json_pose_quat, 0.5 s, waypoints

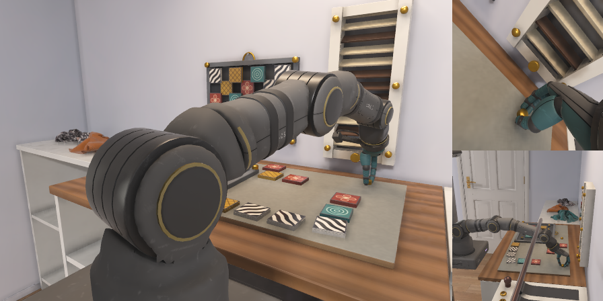R 721 -95 24, 1 0 -100, 100 0 1, 13, tips 13 25 104, 17 51 105, 3 51 105. Base. Camera -126 -198 270, 82 54 -21, 55 -84 -1
{"arm": {"position": [0.721, -0.095, 0.024], "rotation": [0.001, 0.708, 0.707, 0.003], "gripper": 0.013, "thumb": [0.013, 0.025, 0.104], "index": [0.017, 0.051, 0.105], "middle": [0.003, 0.051, 0.105]}, "base": [0.000, 0.000, 0.000]}

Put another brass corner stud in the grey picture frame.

{"arm": {"position": [0.675, -0.055, 0.072], "gripper": 0.000, "thumb": [0.014, 0.034, 0.102], "index": [0.017, 0.045, 0.103], "middle": [0.004, 0.047, 0.104]}}
